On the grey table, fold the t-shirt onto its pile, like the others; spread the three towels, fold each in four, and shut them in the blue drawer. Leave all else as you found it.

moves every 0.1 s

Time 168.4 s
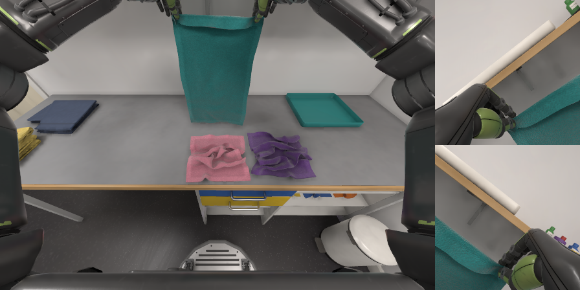C549 R530519402494577564494436576001t515535624i522551626m505551627r487547622l473549610e585526302 L466519402506577564493564424000t515457625i522444627m501448627r487453621l472451609e410522300 E500549

hold
hold
hold
hold
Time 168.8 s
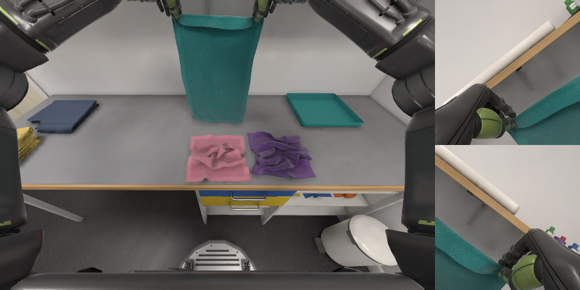C549 R530519402494576564494436576001t515535624i522551626m505551627r487547622l473549610e585526302 L466519402506577564493564424000t515457625i522444627m501448627r487453621l472451609e410522300 E500549

hold
hold
hold
hold
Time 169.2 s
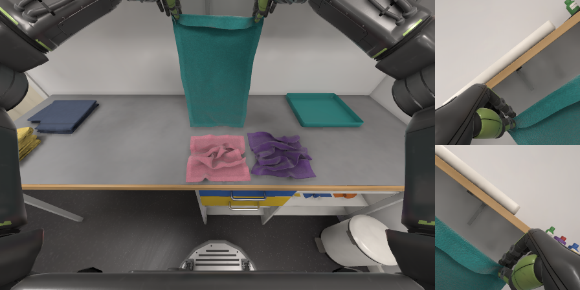C549 R530519402494576564494436576001t515535624i522551626m505551627r487547622l473549610e585526302 L466519402506577564493564424000t515457625i522444627m501448627r487453621l472451609e410522300 E500549

hold
hold
hold
hold
